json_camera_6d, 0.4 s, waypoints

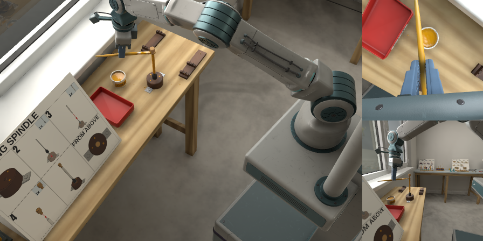R -197 -226 1484, -14 57 81, -12 -82 55, 9. Base. Camera 1276, -1 -56 -83
{"arm": {"position": [-0.197, -0.226, 1.484], "rotation": [-0.983, 0.024, -0.184, -0.124, -0.824, 0.553], "gripper": 0.009}, "base": [0.000, 0.000, 0.000]}

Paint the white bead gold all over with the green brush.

{"arm": {"position": [-0.197, -0.220, 1.494], "rotation": [-0.983, 0.022, -0.184, -0.122, -0.824, 0.554], "gripper": 0.000}, "base": [0.001, 0.000, 0.000]}
